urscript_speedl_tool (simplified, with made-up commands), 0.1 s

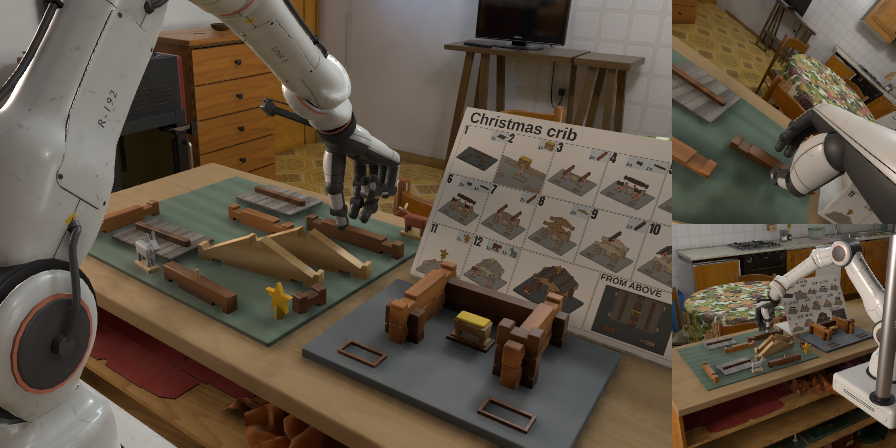R 33 439 1072, -2 100 0, 61 1 79, 29, tips 21 42 176, 34 91 178, 9 92 178, -14 57 94, -30 56 84. Base. Camera 502, 0 39 92, 100 -1 0

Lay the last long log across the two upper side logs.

speedl(in_tool([0.000, 0.000, 0.000, 0.00, 0.00, 0.00]), a=5)
rq_move(201)
set_thumb([0.000, 0.000, 0.000])
set_index([0.000, 0.000, 0.000])
set_middle([0.000, 0.000, 0.000])
set_ring([0.000, 0.000, 0.000])
set_little([0.000, 0.000, 0.000])
set_base([0.000, 0.000, 0.00])
